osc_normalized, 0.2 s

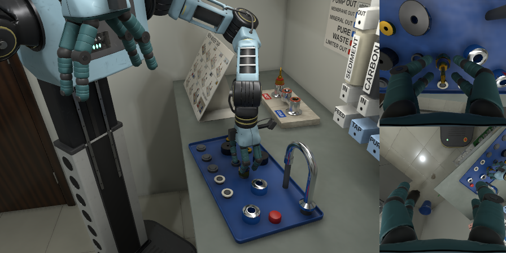R 366 -188 444, 0 0 -100, 0 100 0, 112, tips 19 -66 131, 19 66 131, -19 66 131, -19 -66 131. L 404 170 54, -1 0 -100, 80 -60 0, 35, tips 18 25 131, 19 -25 131, -19 -25 131, -19 25 131. Base. Camera 717 -435 586, -56 66 -51, 79 61 -7

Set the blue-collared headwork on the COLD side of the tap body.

[0.000, 0.000, 0.000, 0.000, 0.000, 0.000, -1.00, 0.000, 0.000, 0.000, 0.000, 0.000, 0.000, 0.000, 0.000, 0.000, 0.000, 0.000, 0.000, -0.001, 0.001, -0.065, 0.000, 0.000, 0.000, 0.38, 0.000, 0.000, 0.000, 0.000, 0.000, 0.000, 0.000, 0.000, 0.000, 0.000, 0.000, 0.000, 0.000, 0.000, 0.000]
